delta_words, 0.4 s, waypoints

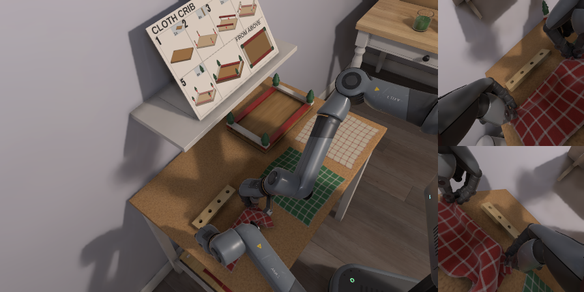R 17 1011 561, 3 100 1, -86 2 51, 0, tips 16 41 124, 24 51 125, 6 44 122, -14 43 56. L -107 1012 418, 2 100 -1, 66 -1 -75, 0, tips 18 -43 123, 25 -60 125, 6 -56 124, -14 -43 56. Base. Camera 1058, -7 77 63, 100 9 0

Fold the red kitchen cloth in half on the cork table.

R left 9 down 14 away 11 tipnear 1 tipleft 1t503524491i499487495m500495496r500500500 L left 12 down 13 away 6 tipaway 0 open 1t501481491i499510497m500508496r500500500 B499500500
